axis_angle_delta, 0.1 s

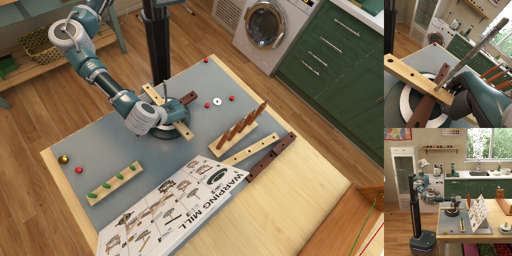R 561 -157 81, -10 9 -99, -29 95 12, 27, tips 14 26 124, 22 67 125, 4 68 125, -13 68 121, -28 63 109. Base. Camera 882 -275 726, -35 24 -91, 40 91 9

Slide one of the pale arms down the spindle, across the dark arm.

position: 0.1 0.0 -0.3; rotation: -0.15 -0.40 -0.90 0.6; gripper: 1.2; thumb: 0.1 2.4 -0.8; index: -0.1 -1.4 -0.4; middle: 0.0 -0.6 -0.2; ring: 0.0 -0.3 -0.1; little: 0.0 0.0 0.0
base: 0.0 0.0 0.0
